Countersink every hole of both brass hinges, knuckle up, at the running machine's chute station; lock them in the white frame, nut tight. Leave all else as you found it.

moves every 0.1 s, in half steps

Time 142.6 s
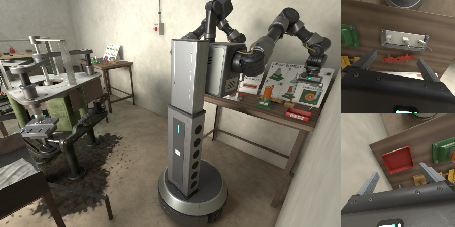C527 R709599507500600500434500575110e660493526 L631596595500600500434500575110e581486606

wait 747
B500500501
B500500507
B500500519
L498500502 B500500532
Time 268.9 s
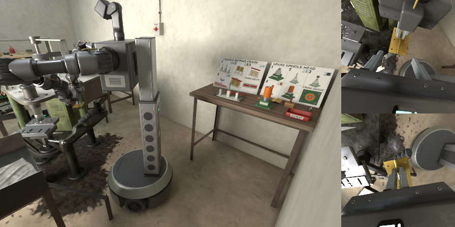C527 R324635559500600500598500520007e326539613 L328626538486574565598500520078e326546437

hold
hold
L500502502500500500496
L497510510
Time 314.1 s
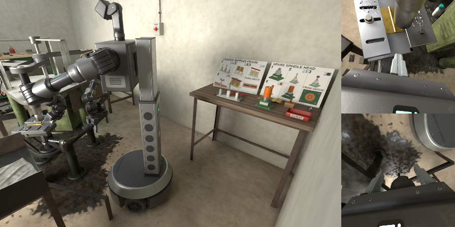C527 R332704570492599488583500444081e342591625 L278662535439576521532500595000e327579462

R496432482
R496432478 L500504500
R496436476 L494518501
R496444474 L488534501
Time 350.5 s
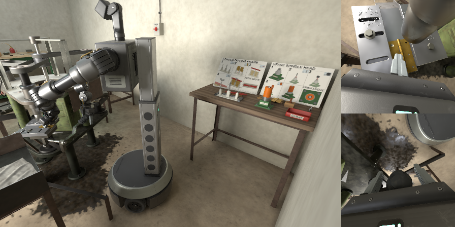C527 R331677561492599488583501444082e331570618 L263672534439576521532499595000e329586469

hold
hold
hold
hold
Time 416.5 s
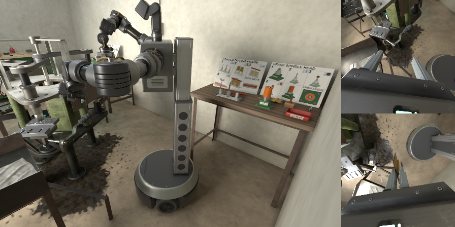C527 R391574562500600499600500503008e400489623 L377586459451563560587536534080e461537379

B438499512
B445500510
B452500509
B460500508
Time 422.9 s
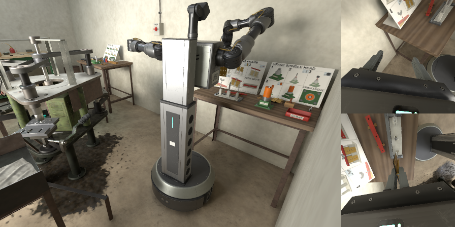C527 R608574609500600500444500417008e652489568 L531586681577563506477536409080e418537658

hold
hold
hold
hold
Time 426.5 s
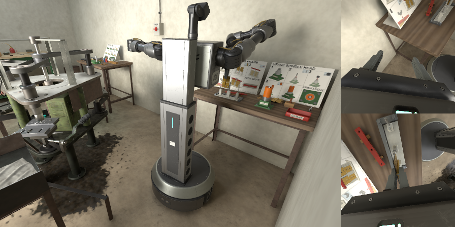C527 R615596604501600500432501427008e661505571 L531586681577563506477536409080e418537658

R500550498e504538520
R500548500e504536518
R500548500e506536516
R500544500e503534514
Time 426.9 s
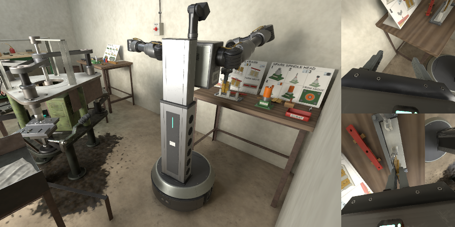C527 R615608603501600500432501427008e661513575 L531586681577563506477536409080e418537658

R500538500e503530512
R500530500e501524510
R500520498
R500512498
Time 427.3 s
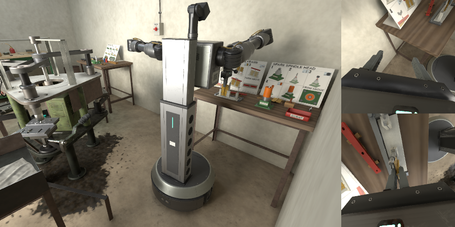C527 R615615603501600500432501427008e662518577 L531586681577563506477536409080e418537658

hold
hold
hold
hold
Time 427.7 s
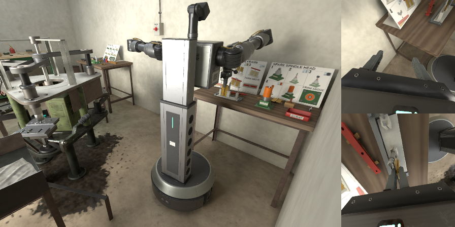C527 R614615603501600501432501427008e662518577 L531586681577563506477536409080e418537658

hold
hold
hold
hold
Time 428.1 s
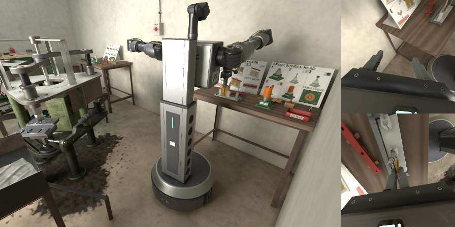C527 R614615603501600501432501427008e662518577 L531586681577563506477536409080e418537658

hold
hold
hold
hold
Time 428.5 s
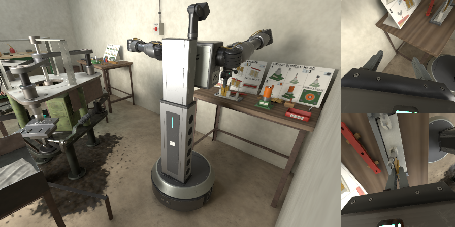C527 R614615603501600501432501427008e662518577 L531586681577563506477536409080e418537658

R500500500
hold
hold
hold
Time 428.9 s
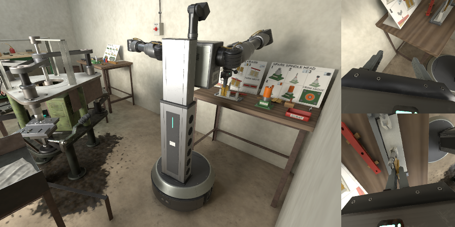C527 R614615603501600500432501427008e662518577 L531586681577563506477536409080e418537658

hold
hold
hold
hold
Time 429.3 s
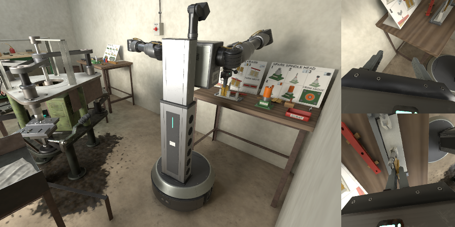C527 R614615603501600500432501427008e662518577 L531586681577563506477536409080e418537658

hold
R500500500500500500516
hold
hold
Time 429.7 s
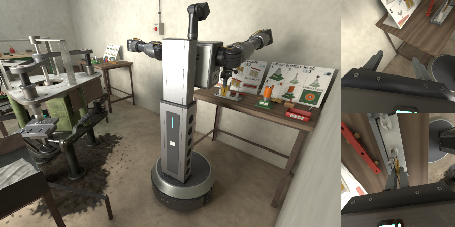C527 R614615603501600500432501427016e662518577 L531586681577563506477536409080e418537658

hold
hold
hold
R500490500
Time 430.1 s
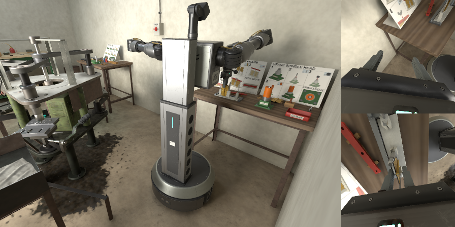C527 R614615603501600500432501427024e662518577 L531586681577563506477536409080e418537658

R500472498
R502446498
R502420498
R510404497500496502500
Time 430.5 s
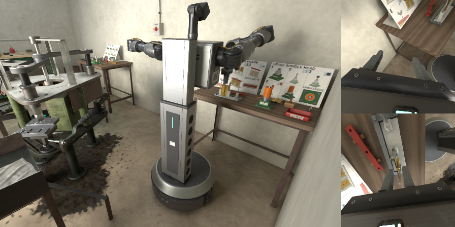C527 R615605603501600501432501427024e662511574 L531586681577563506477536409080e418537658

R531402493500486502500
R559428484500476500500e527452423
R586466478500464500500e534470416
R604504472498456500500e538490418
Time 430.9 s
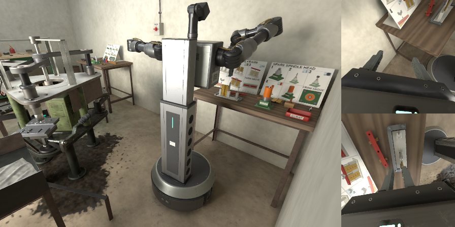C527 R622591601500600501441501419024e666501559 L531586681577563506477536409080e418537658

R610522471498452500500e541510424
R610528471500452500500e543524426
R610530471500452500500
R612530471500452498500
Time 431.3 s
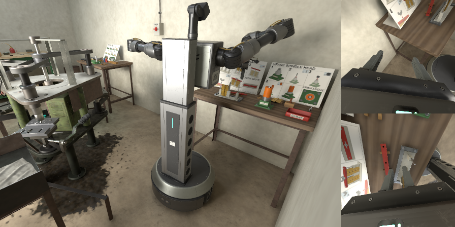C527 R647596595499600500474500404024e675505544 L531586681577563506477536409080e418537658

R610530471500452498500
R608530472502452498500
R608530472502454498500
R610530471500454498500
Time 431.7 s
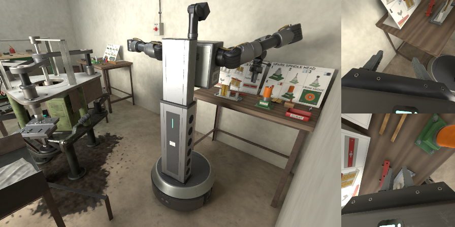C527 R668602590499600501506501400024e680512533 L531586681577563506477536409080e418537658

R610530471500452498500
R610530471500452498500
R610530471500452498500
R610528471500452498500
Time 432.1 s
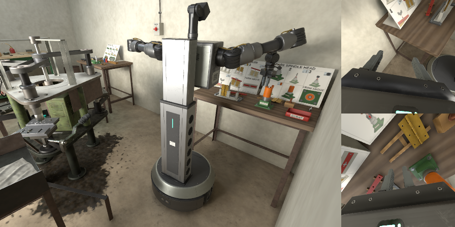C527 R690608584499600500538500407024e683517527 L531586681577563506477536409080e418537658

R610528473502452498500
R606530476502454498500e509536505
R598536476500458498500e508540515
R577542483500466498500e508546519
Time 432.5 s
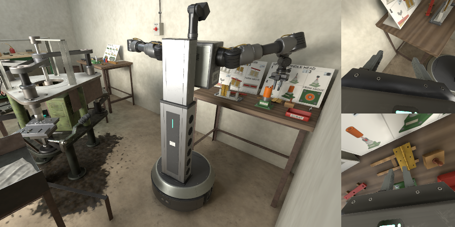C527 R711614579499600500564501423024e684523528 L531586680577563506477536409080e418537658

R541546492500480498500
R512538499
R500522502
hold
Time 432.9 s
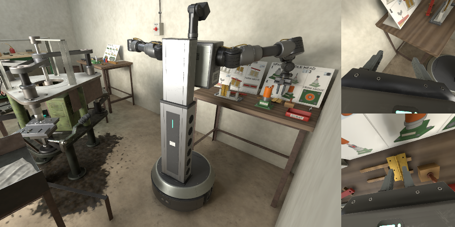C527 R717621577500600500571500429024e685529530 L531586681577563506477536409080e418537658

hold
hold
hold
hold
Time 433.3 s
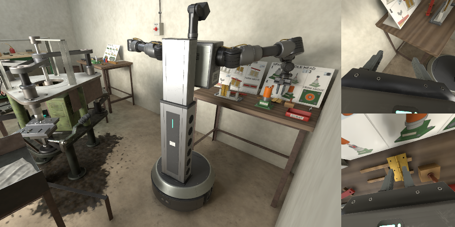C527 R716621577500600500571500429024e685529530 L531586681577563506477536409080e418537658

hold
hold
hold
hold
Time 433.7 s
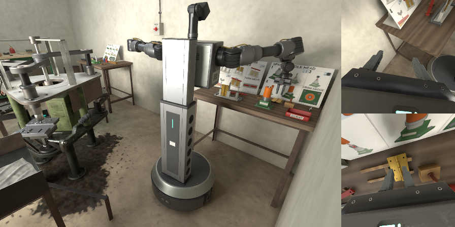C527 R716621578500600500571500429024e685529530 L531586681577563506477536409080e418537658

hold
hold
hold
hold
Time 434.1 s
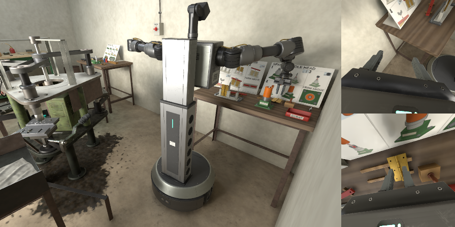C527 R716621578500600500571500429024e685529530 L531586681577563506477536409080e418537658

hold
hold
hold
hold
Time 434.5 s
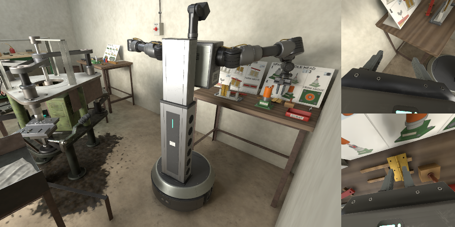C527 R716621578500600500571500429024e685529530 L531586681577563506477536409080e418537658

hold
hold
hold
hold
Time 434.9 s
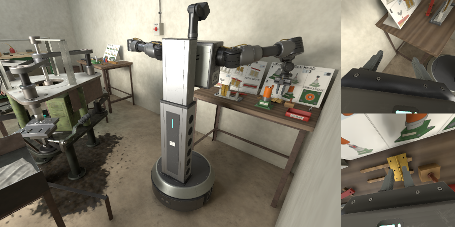C527 R716621578500600500571500429024e685529530 L531586681577563506477536409080e418537658

hold
hold
hold
hold
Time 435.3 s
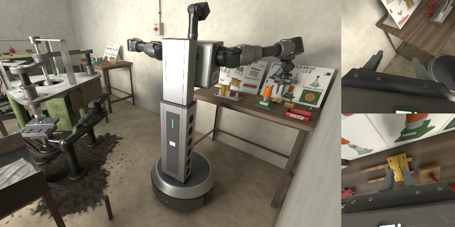C527 R716621578500600500571500429024e685529530 L531586681577563506477536409080e418537658

hold
hold
hold
hold
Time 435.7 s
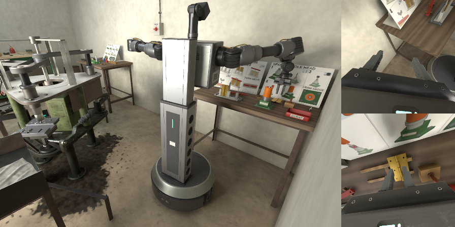C527 R716621578500600500571500429024e685529530 L531586681577563506477536409080e418537658

hold
hold
hold
R500516498500498500500
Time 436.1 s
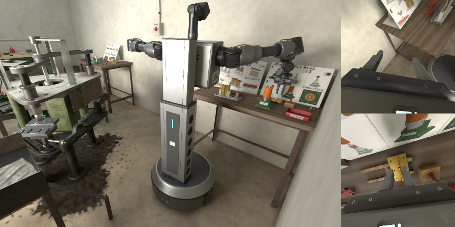C527 R716621578500600500571500429024e685529530 L531586681577563506477536409080e418537658

R500532498500496500500e504528500
R500544496500494500500e504536500
R502542498500494500500
R500536498
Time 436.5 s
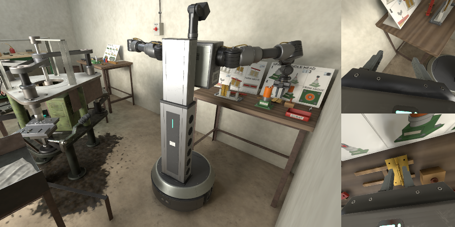C527 R716629577500600500573500432024e685535530 L531586681577563506477536409080e418537658

R500528500
hold
R500506500
hold
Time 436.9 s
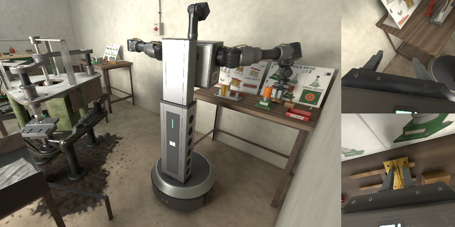C527 R716632577500600500573500432024e685537531 L531586681577563506477536409080e418537658

R500502500500500500476
hold
hold
hold
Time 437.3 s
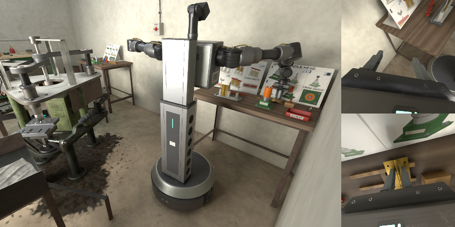C527 R716632577500600500573500432010e685537531 L531586681577563506477536409080e418537658

hold
hold
hold
hold
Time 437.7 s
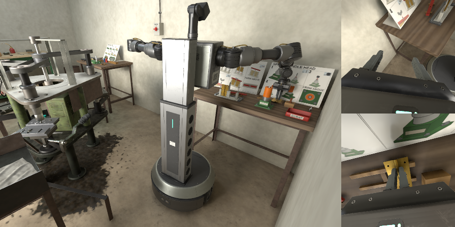C527 R716632577500600500573500432007e686537531 L531586681577563506477536409080e418537658

hold
hold
hold
hold
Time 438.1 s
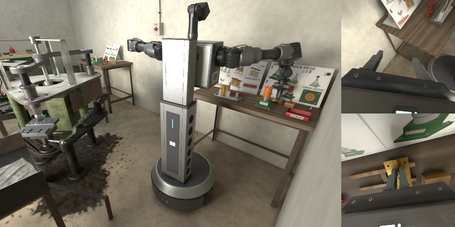C527 R716632577500600500573500432007e686537531 L531586681577563506477536409080e418537658

hold
hold
hold
hold
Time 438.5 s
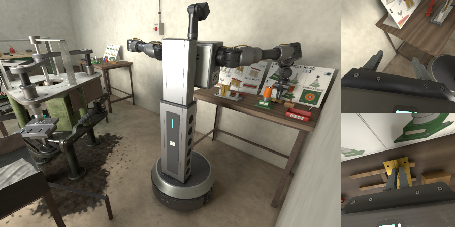C527 R716632577500600500573500432007e686537531 L531586681577563506477536409080e418537658

hold
hold
hold
hold
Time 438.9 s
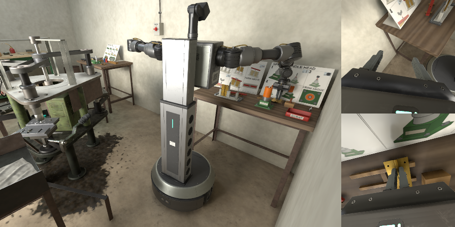C527 R716632577500600500573500432007e686537531 L531586681577563506477536409080e418537658

hold
hold
hold
hold
